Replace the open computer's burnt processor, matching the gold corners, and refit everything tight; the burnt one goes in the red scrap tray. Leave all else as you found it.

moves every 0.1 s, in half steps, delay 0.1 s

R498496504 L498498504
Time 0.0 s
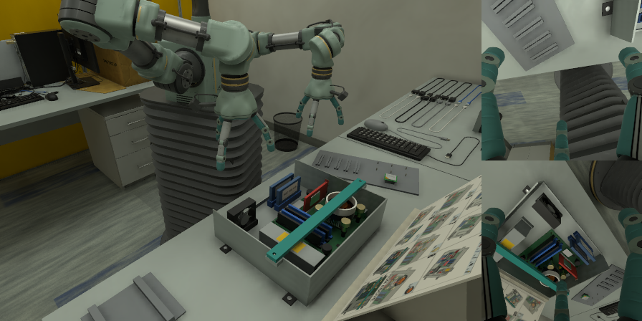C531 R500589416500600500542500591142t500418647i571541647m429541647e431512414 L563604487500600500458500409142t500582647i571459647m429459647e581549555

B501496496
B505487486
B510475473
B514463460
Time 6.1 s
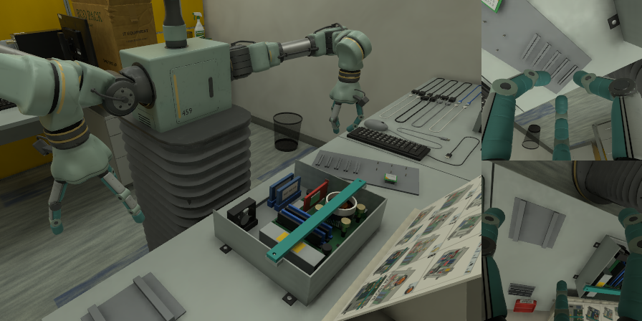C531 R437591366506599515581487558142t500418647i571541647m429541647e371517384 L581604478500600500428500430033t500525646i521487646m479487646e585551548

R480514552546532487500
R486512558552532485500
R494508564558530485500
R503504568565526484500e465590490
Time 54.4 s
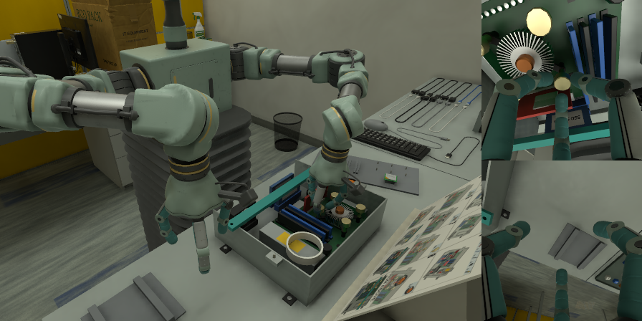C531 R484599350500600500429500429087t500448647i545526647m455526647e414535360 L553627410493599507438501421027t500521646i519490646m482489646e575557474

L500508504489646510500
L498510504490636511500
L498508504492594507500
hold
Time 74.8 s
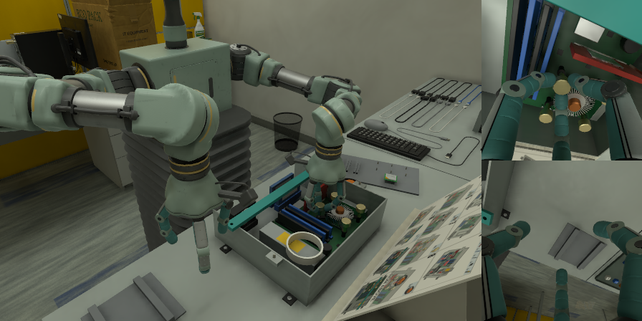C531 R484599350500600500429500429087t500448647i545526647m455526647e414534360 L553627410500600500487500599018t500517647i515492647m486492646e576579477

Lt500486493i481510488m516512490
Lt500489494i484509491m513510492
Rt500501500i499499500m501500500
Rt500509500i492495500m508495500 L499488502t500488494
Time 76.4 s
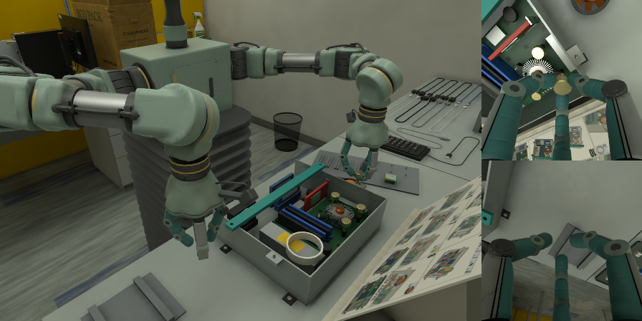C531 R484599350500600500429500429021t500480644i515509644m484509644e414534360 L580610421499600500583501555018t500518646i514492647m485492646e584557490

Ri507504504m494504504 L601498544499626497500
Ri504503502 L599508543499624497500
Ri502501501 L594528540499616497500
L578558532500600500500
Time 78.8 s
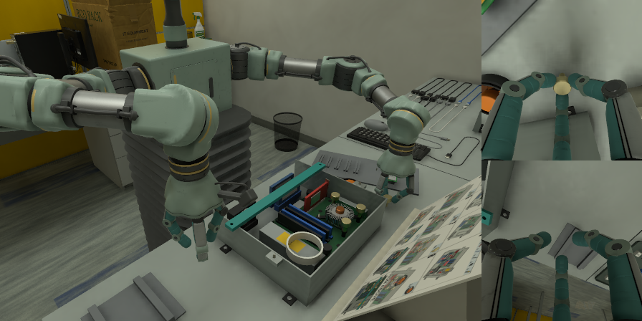C531 R484599350500600500429500429032t500476646i521512647m479512647e414534360 L606638431500600500586500448018t500518646i515492647m485492646e586567499

Lt500495499i495503498m505503498
Lt500501500i501500500m500499500
Lt500502500i502499500m499499500
Lt500503500i502499500m498499500
Lt500503500i503498500m497499500
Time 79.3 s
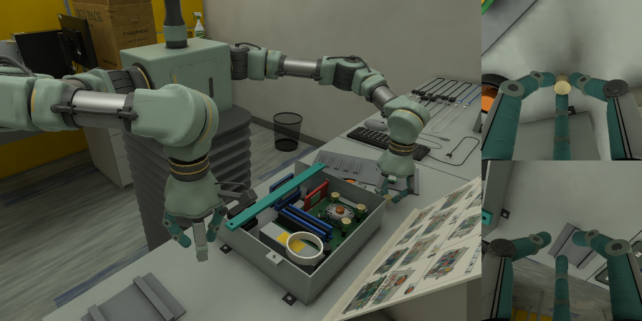C531 R484599350500600500429500429032t500476646i521512647m479512647e414534360 L606638431500600500586500448022t500520647i517491647m484491647e586567499

Lm497499500
L499498502i503498500m498498500
hold
Li501499500
L499496502
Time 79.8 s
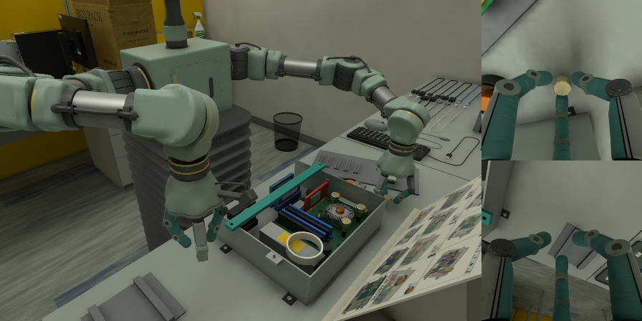C531 R484599350500600500429500429032t500476646i521512647m479512647e414534360 L606638431500600500586500448029t500523647i520489647m481489647e586567499

L499480502
L498458504
L498426504
L496400503500502500500
L487392498502528501500
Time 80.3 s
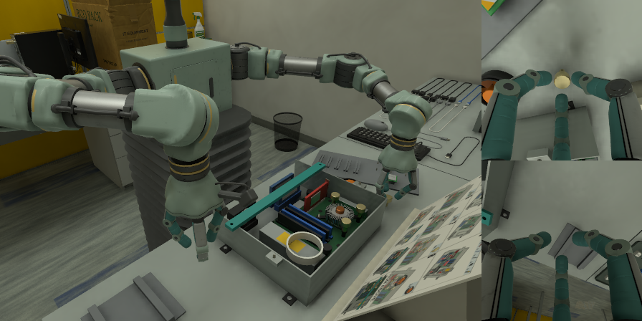C531 R484599350500600500429500429032t500476646i521512647m479512647e414534360 L607634431500600500586500448029t500523647i520489647m481489647e587564499

L473402496502562501500
L459432494504598500500
L451462492506622501500
L446484492508634502500
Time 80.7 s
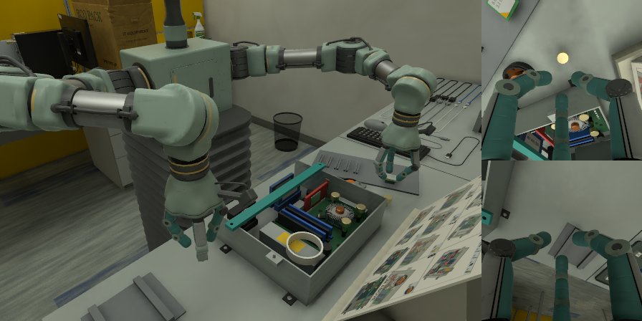C531 R484599350500600500429500429032t500476646i521512647m479512647e414534360 L603616431500600501567500425029t500523647i520489647m481489647e586553499

L444494491507638503500
L444496491506640505500
L444498491508642506500
L444496491508642506500
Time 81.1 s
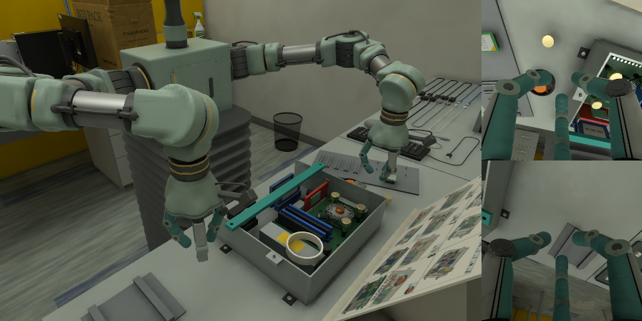C531 R484599350500600500429500429032t500476646i521512647m479512647e414534360 L594615429501600505492505400029t500523647i520489647m481489647e585548496

L444498491509640509500
L444498491508640511500
L444498491510640511500
L444498491509640513500
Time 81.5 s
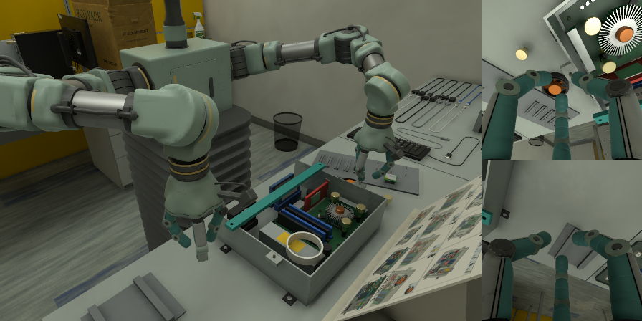C531 R484599350500600500429500429032t500476646i521512647m479512647e414534360 L584615427502600509420507440029t500523647i520489647m481489647e582544492

L444496491511640514500
L444498491510640516500
L444500491511640519500
L449514491511634519500
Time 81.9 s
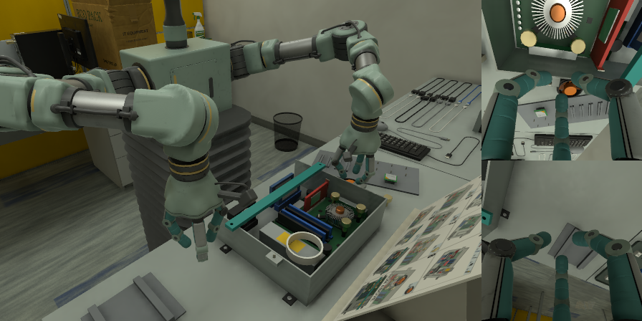C531 R484599350500600500429500429032t500476646i521512647m479512647e414534360 L575615425503599513402501520029t500523647i520489647m481489647e579540487

L452530493509622518500
L464542496507588512500
L480546500503548508500
L493534501501518503500
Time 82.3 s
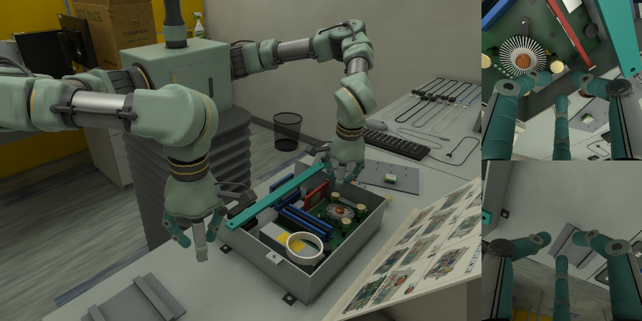C531 R484599350500600500429500429032t500476646i521512647m479512647e414534360 L567619424504599516441489580029t500523647i520489647m481489647e577540481

hold
hold
hold
L501510503
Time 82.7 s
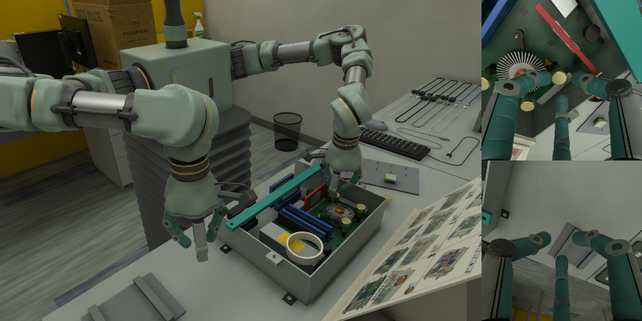C531 R484599350500600500429500429032t500476646i521512647m479512647e414534360 L566623423504599516447488584029t500523647i520489647m481489647e577543480

L503522504
L503532504
L501530503
L499518502
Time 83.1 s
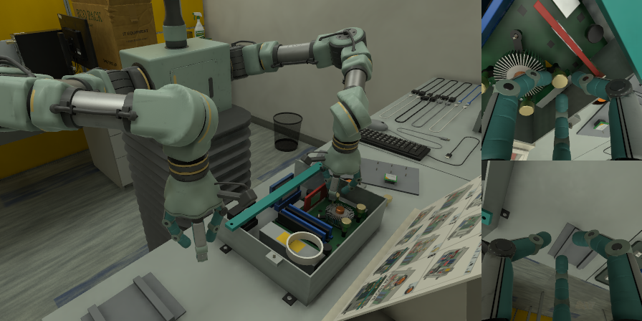C531 R484599350500600500429500429032t500476646i521512647m479512647e414534360 L566627424504599517447488584029t500523647i520489647m481489647e577545479

hold
hold
hold
Lt500494500i495503500m505503500
hold
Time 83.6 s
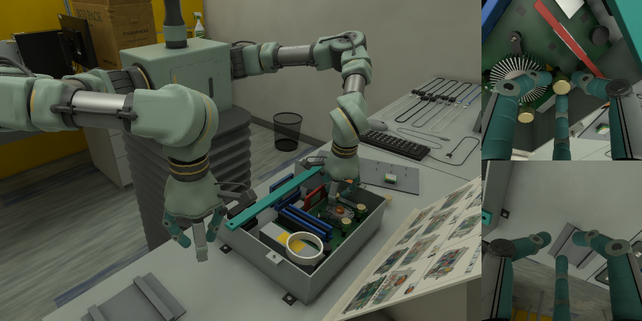C531 R484599350500600500429500429032t500476646i521512647m479512647e414534360 L566629423504599516447488584029t500523647i520489647m481489647e577547479

Lt500494500i495503500
Lt500498499i498501499m501501499
Lt500493496i491505495m509505495
Lt500487493i483510490m516509490
Lt500483491i479513487m521512487
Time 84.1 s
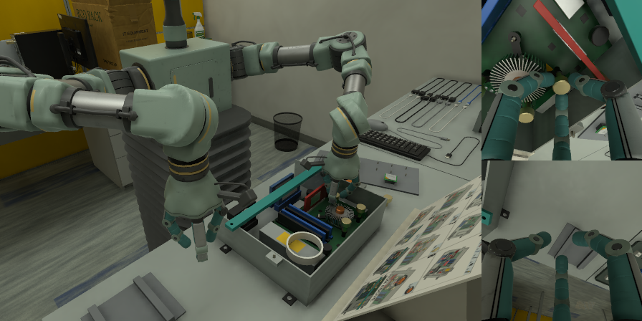C531 R484599350500600500429500429032t500476646i521512647m479512647e414534360 L566629423504599516447488584021t500518647i516490647m484491647e577547479

hold
L501498503498474495500t500484492i480512488
L501498503497428488500i480511488m519511489
L501498503496388480500e504520502
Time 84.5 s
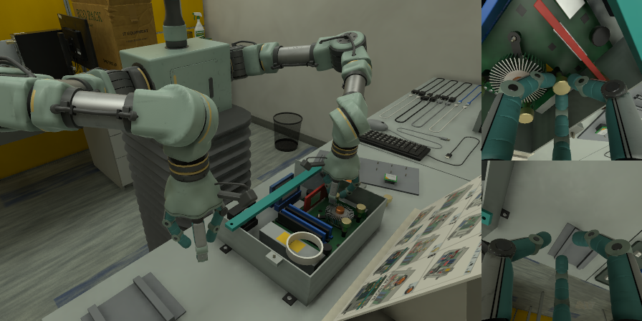C531 R484599350500600500429500429032t500476646i521512647m479512647e414534360 L566630423504599516447488584018t500517646i515492646m485491646e577547479

L499498502495366478500
L501498503493358477500
L501498503494356475500
L501498503494356475500i479510488m519513488
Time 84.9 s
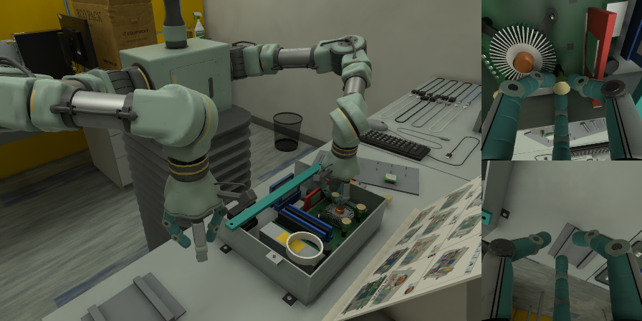C531 R484599350500600500429500429032t500476646i521512647m479512647e414534360 L566630423504599517403500525018t500516646i516492646m485491646e578550480

L501498503494356475500
L501498503492354474500
L503498504494354475500
L502498505494354475500t500487494i478511487m520514487e504528502
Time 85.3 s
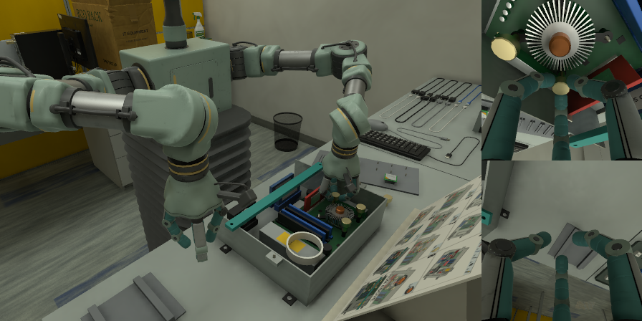C531 R484599350500600500429500429032t500476646i521512647m479512647e414534360 L566630423504599516419512443018t500515645i515491647m485490647e579553480

L502498505494356475500
L502498505495356473500
L502498505497356474500
L500498504496354476500e501534498
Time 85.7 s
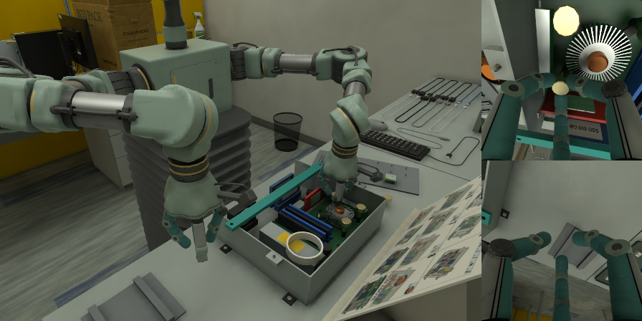C531 R484599350500600500429500429032t500476646i521512647m479512647e414535360 L566629423504599516492516402018t500515645i515491647m485490647e580557482

L500500504496354476500
L499500506494356475500
L499500506496356476500
L499498506496356476500i477510485m518514488
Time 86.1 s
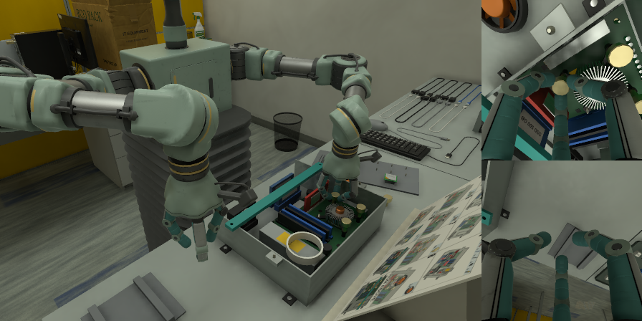C531 R484599350500600500429500429032t500476646i521512647m479512647e414534360 L566629423504599516572508431018t500516645i516491647m486491646e580562482

L500498504496354476500
L500500504496356476500
L500498504496356476500
L500498504496356476500e494540495
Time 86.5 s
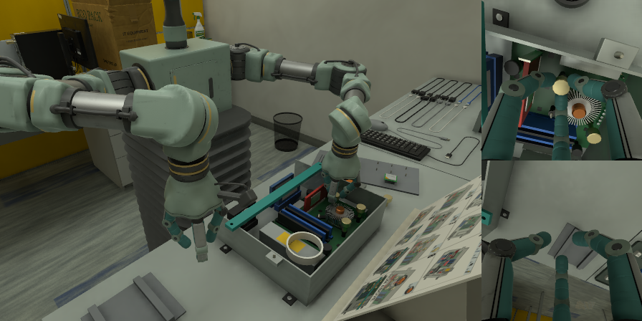C531 R484599350500600500429500429032t500476646i521512647m479512647e414535360 L566629423504599516599494510018t500517646i516492647m486491645e580568483

L500498504496354476500t500485493i477508486m518513489
L500498504494354475500
L500498504494356475500
L501498503496382480500i479509487m519511489
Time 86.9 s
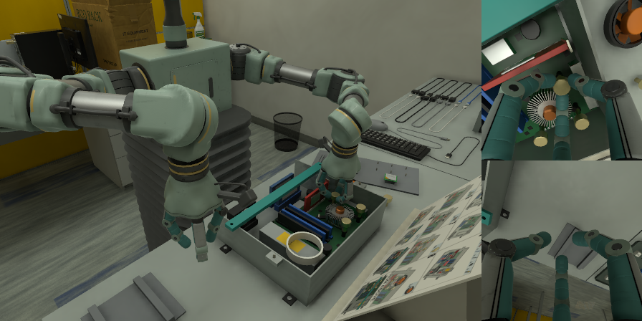C531 R484599350500600500429500429032t500476646i521512647m479512647e414534360 L566629423504599516556484582018t500517647i514491646m485493645e580574483

L501498503499428488500
L501498503500468496500t500484492i481510489m520510489
hold
hold
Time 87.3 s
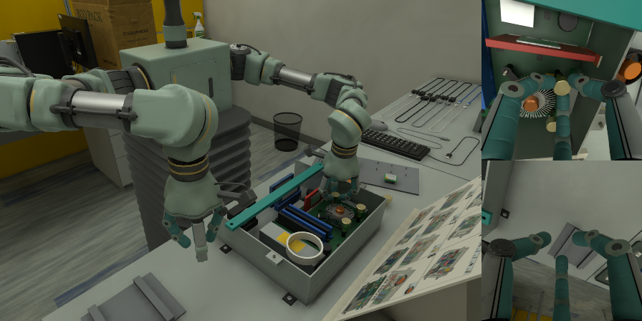C531 R484599350500600500429500429032t500476646i521512647m479512647e414534360 L566629423504599516505483598018t500517647i513491645m484493646e579578482

hold
Lt500492496i490506495m511505495
Lt500501500i499500500m501500500
Lt500502500i501499500m499499500
Lt500503500i502499500m498499500
hold
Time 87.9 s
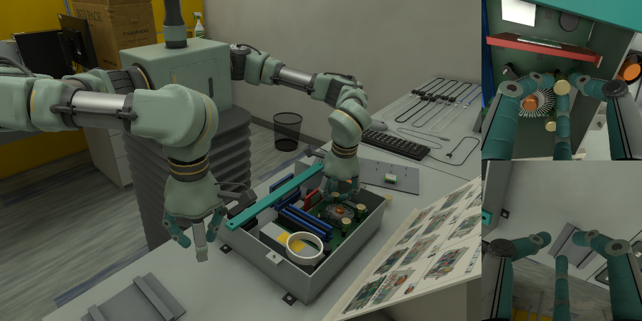C531 R484599350500600500429500429032t500476646i521512647m479512647e414534360 L566629423504599516504483599022t500519647i515490646m483492646e579578482

hold
L501496503501526503500
L501490503502568510500e504470497
L501486503503608517500e505456498
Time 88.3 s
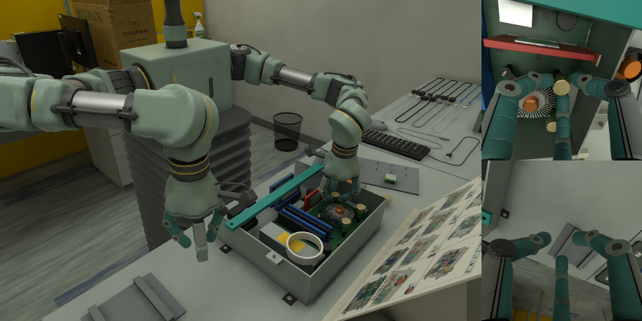C531 R484599350500600500429500429032t500476646i521512647m479512647e414534360 L566629423504599517512483598025t500521647i516489646m482492646e579577482

L498486504505628522500
L498490504507636523500
L498494504507638523500
L501496503505638522500m500499500
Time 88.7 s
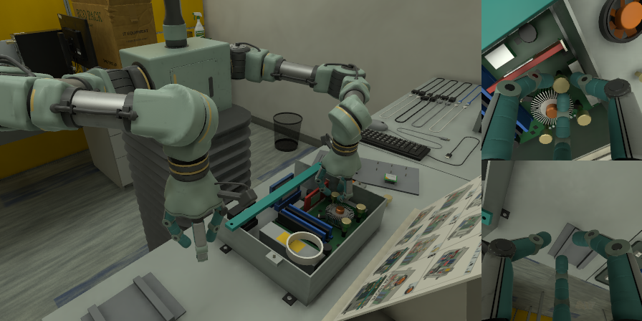C531 R484599350500600500429500429032t500476646i521512647m479512647e414534360 L566628424504599517577486562025t500521647i516489646m482492646e580570482

L499496502507638523500
L499498502507638523500
L499496502507638523500i501500500
L500498504504636524500m500499500
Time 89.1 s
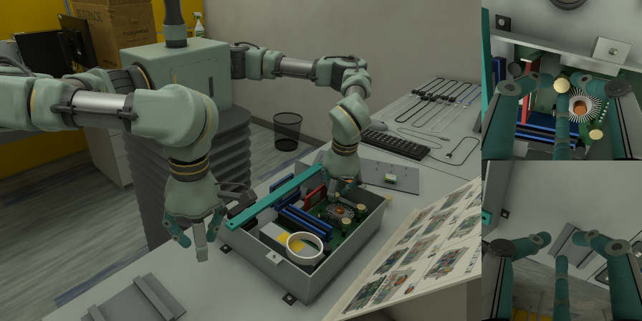C531 R484599350500600500429500429032t500476646i521512647m479512647e414534360 L566628423505598517599498484025t500521647i516489646m482491646e580563482

L500498504504636524500i502500501
L500498504505636522500
L499498502505638522500m500499501
L499496502505638522500e494480493
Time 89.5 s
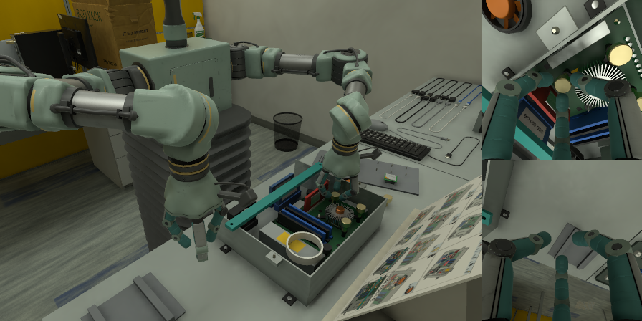C531 R484599350500600500429500429032t500476646i521512647m479512647e414534360 L566628424504599516564510424026t500521647i518489646m482490646e580558482

L499496502507638523500m500499500
L501498503507638523500i501500500
L501496503507638523500
L499498502505638522500
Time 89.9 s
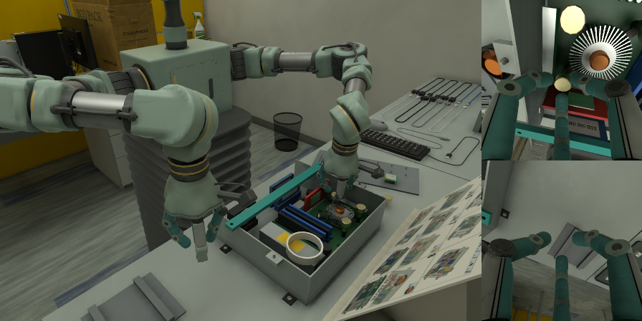C531 R484599350500600500429500429032t500476646i521512647m479512647e414535360 L566627423504598517476517405026t500521647i518489647m482489646e579554481

L498498504505638522500
L498498504505638522500
L500498504507638523500
L501498503507638523500
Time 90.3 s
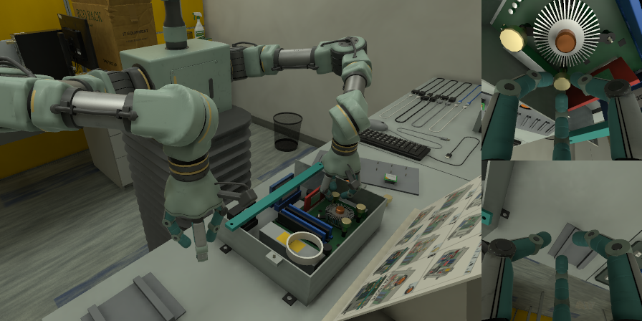C531 R484599350500600500429500429032t500476646i521512647m479512647e414535360 L566628423505599516412512454026t500521647i518489647m482489646e578550480

L501502503507638523500
L499504502506638525500
L499508502507638523500
L500508504504612520500
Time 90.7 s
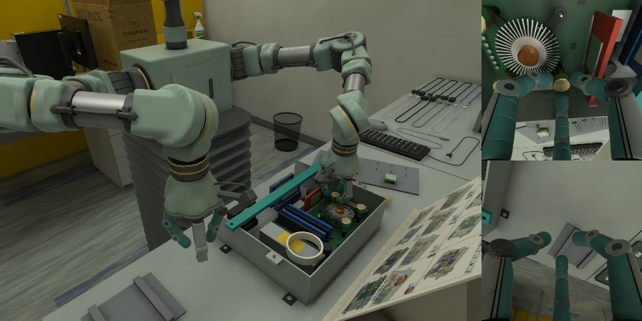C531 R484599350500600500429500429032t500476646i521512647m479512647e414535360 L566628423504599517406498534026t500521647i518489647m482490646e577547479

L500506504503570512500m498499501
Lm499499501
hold
hold
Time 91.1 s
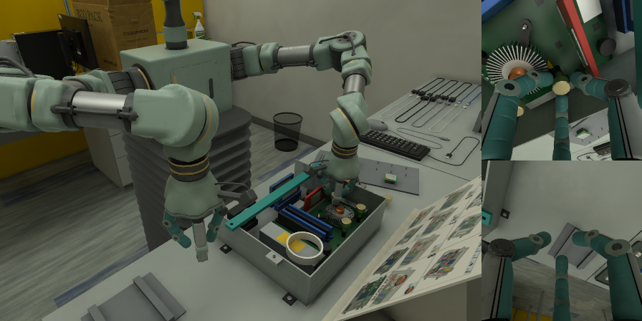C531 R484599350500600500429500429032t500476646i521512647m479512647e414535360 L566629424504599517428491569027t500521647i518489646m481489647e577546479

hold
Lt500495500i496502500m505503500
hold
Lt500495500i496502500m505503500
Lt500499499i499501499m502501499
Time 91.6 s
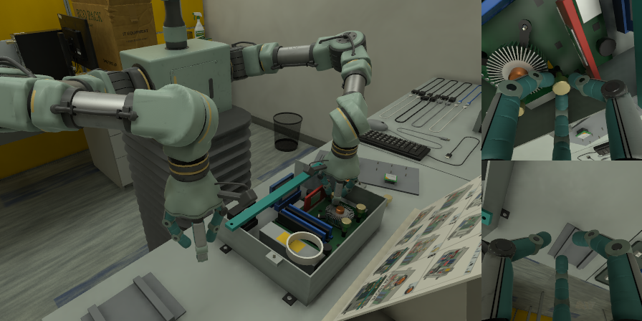C531 R484599350500600500429500429032t500476646i521512647m479512647e414535360 L566629424504599517428491569021t500518647i517490647m484491648e577546479

L501498503t500493497i491505496m509505495
Lt500487493i484509491m516510490
Lt500485493i482511490m518511489
Lt500488494i485509492m514508492
L499496502498476495500
L499496502497432488500e504514502
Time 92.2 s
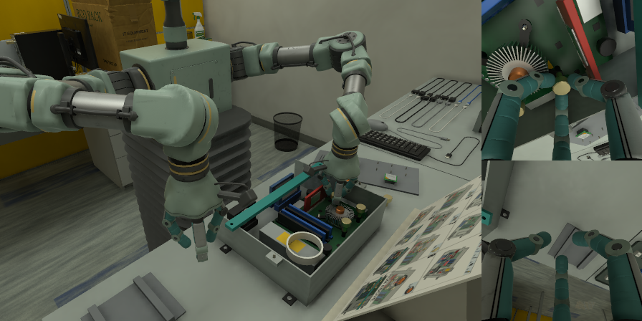C531 R484599350500600500429500429032t500476646i521512647m479512647e414535360 L566630424504599517427491568019t500517646i516491646m485491646e577547479

L499496502495392482500
L501496503494370480500
L501496503493364477500
L501496503494362475500
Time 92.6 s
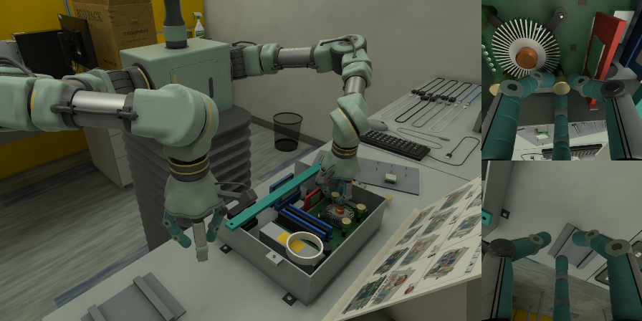C531 R484599350500600500429500429032t500476646i521512647m479512647e414534360 L566630424504599517403500524019t500517646i516491646m486491646e578549480

L501496503494362475500t500487494i483508491m515511491
L501496503494362475500t500486494i481510489m517512490
L501496503493362477500t500485493i479511487m519514488
L503496504494362475500
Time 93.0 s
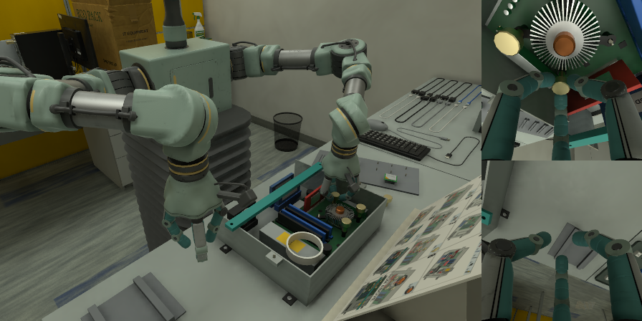C531 R484599350500600500429500429032t500476646i521512647m479512647e414534360 L566629423504599517423514437018t500516646i516491647m486490647e579552480

L503496504494362475500m519514487e504528502
L503498504494360475500i478511487
L503498504494360475500
L502498505496362476500
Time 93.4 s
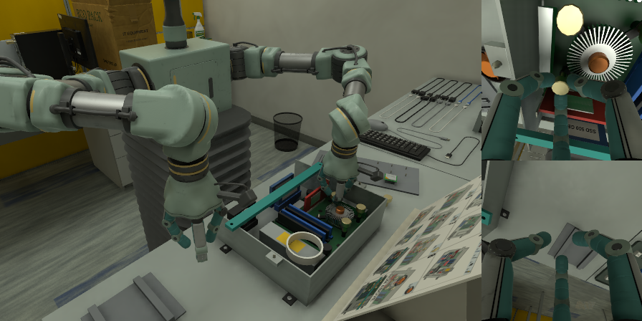C531 R484599350500600500429500429032t500476646i521512647m479512647e414534360 L566629423504599516497516401018t500516646i516491647m486490647e580556481

L502498505496362476500
L502498505496362476500
L502498505496362476500i478511486m517514488
L502498505495362478500
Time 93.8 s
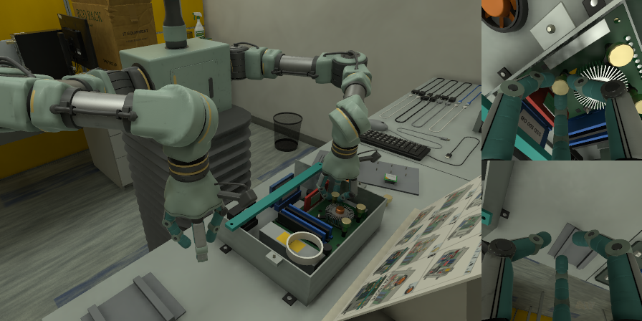C531 R484599350500600500429500429032t500476646i521512647m479512647e414534360 L566629423504599516572508431018t500516646i516491647m487491646e580560482

L502498505495362478500
L500498504496360476500
L500498504496360476500m516513490e496536494
L500498504496362476500
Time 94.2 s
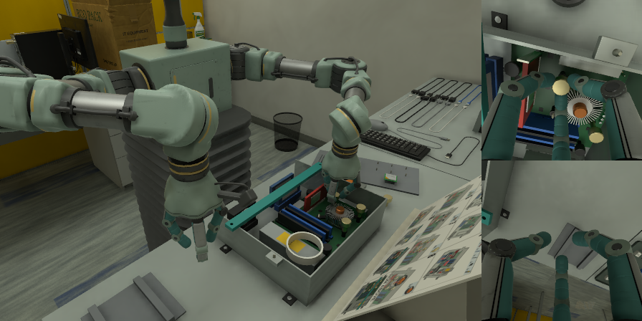C531 R484599350500600500429500429032t500476646i521512647m479512647e414534360 L566629423504599516600495506018t500517646i516491647m487491645e580565483

L500498504495362478500
L500496504495362478500
L500496504495362478500
L500498504495362478500
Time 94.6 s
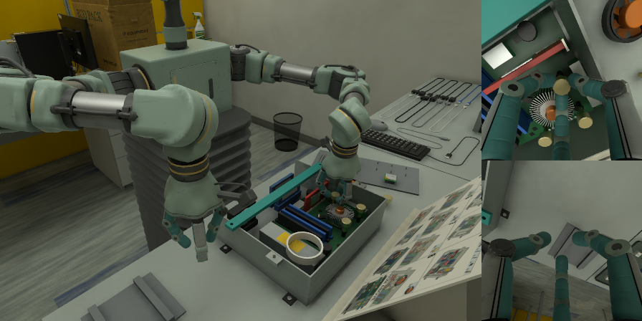C531 R484599350500600500429500429032t500476646i521512647m479512647e414535360 L566629423504599516562485577018t500518647i515492646m486492645e580571483

L500498504496386480500
L500498504499430488500t500482491i480510488m516511491
hold
hold
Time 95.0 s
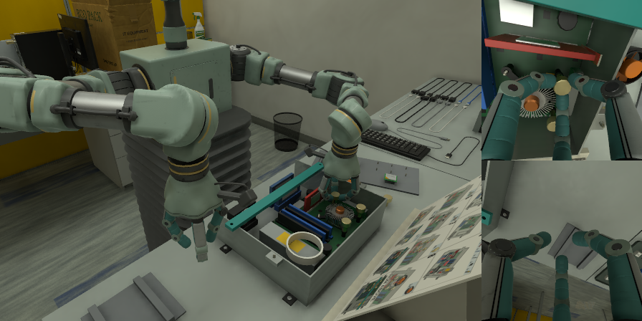C531 R484599350500600500429500429032t500476646i521512647m479512647e414535360 L566629423504599516506484599018t500518647i514492645m485493646e580575483

hold
Li482511489m517511490
Lt500491496i490506495m509506496
Lt500499500i499500500m501500500
Lt500501500i501499500m499499500
L500498504t500503500i502499500m498499500
Lm498499499
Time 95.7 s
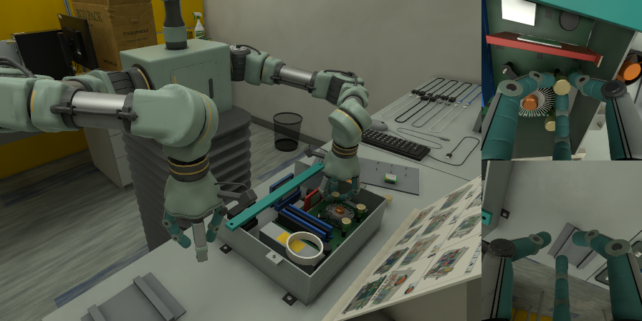C531 R484599350500600500429500429032t500476646i521512647m479512647e414535360 L566629423504599516504484599022t500519648i516491646m484491646e580575483

hold
Lm499500500
hold
L498494504501524503500i500500499
L498490504502568510500
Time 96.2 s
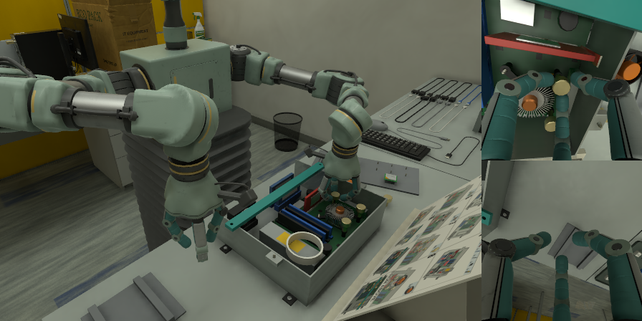C531 R484599350500600500429500429032t500476646i521512647m479512647e414535360 L566629423504599517505483598025t500521647i518490646m482491646e580575482

L499486502503608517500
L501486503505630522500
L501490503507636523500t500501500i500500501e500468496
L501492503507636523500m500499500
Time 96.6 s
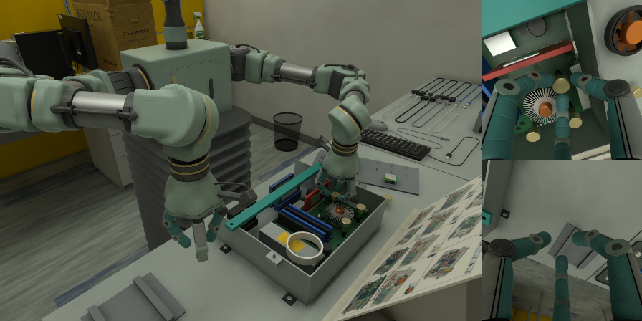C531 R484599350500600500429500429032t500476646i521512647m479512647e414535360 L566628423504599516562484577025t500521647i517490645m482491646e580570483

L499496502505638522500t500500499
L499498502505638522500
L498498504505638522500
L498496504507636523500i500499500
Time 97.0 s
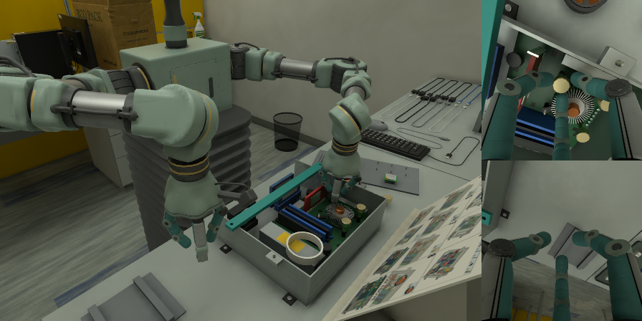C531 R484599350500600500429500429032t500476646i521512647m479512647e414534360 L566627423505599516600494505026t500522647i518490646m482490646e580565482

L498496504507638523500
L499498502507638523500
L501498503505638522500i501500500
L501498503505636522500
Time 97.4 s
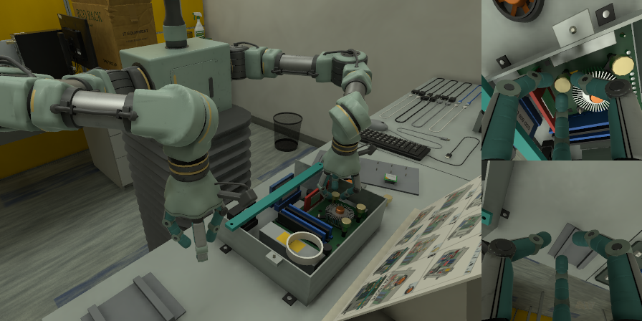C531 R484599350500600500429500429032t500476646i521512647m479512647e414534360 L566627423505598517571508431026t500521646i518489646m482490646e580559482

L501496503505636522500
L499496502507638523500e494484493
L499498502507638523500i501500501m499499501
L498498504507638523500
